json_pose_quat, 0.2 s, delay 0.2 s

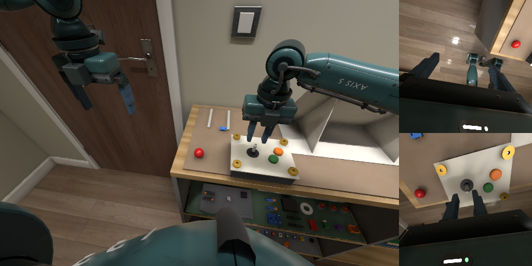R 439 -98 124, -1 0 -100, 0 -100 0, 30. L 393 288 217, 0 0 -100, 0 -100 0, 110. Base. Camera 110 13 437, 71 12 -69, 16 -99 0
{"right": {"position": [0.439, -0.098, 0.124], "rotation": [0.002, -1.000, 0.001, 0.003], "gripper": 0.030}, "left": {"position": [0.393, 0.288, 0.217], "rotation": [0.000, 1.000, 0.000, 0.000], "gripper": 0.110}, "base": [0.000, 0.000, 0.000]}

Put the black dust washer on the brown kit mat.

{"right": {"position": [0.439, -0.102, 0.088], "rotation": [-0.001, -1.000, 0.001, 0.004]}, "left": {"position": [0.394, 0.288, 0.217]}}
